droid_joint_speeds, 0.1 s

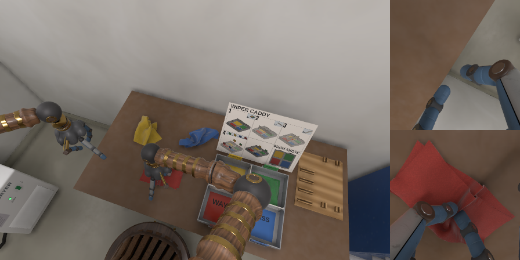R joints 28 59 -117 99 53 -73 -5, 501 2 38, 0 0 -100, 0 100 0, 0, tips 0 -8 178, 129 0 171, 1 10 178, -121 0 175. L joints 82 69 -116 116 59 -78 28, 498 402 147, -1 0 -100, -97 25 1, 30, tips 0 25 179, 146 0 157, 0 -25 179, -144 0 159. Torso joints 590. Base. Camera 257 -259 1090, 45 15 -88, 31 -95 0

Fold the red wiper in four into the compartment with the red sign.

[0.03, 0.04, 0.03, 0.10, 0.03, -0.07, 0.03, 1.00, 0.000, 0.000, 0.000, 0.000, 0.000, 0.000, 0.000, 0.000, 0.000, 0.011, 0.000, 0.004, 0.00, 0.00, 0.00, 0.00, 0.00, 0.00, 0.00, 0.85, 0.000, 0.000, 0.000, 0.000, 0.000, 0.000, 0.000, 0.000, 0.000, 0.000, 0.000, 0.000, 0.000, 0.000, 0.000, 0.00]
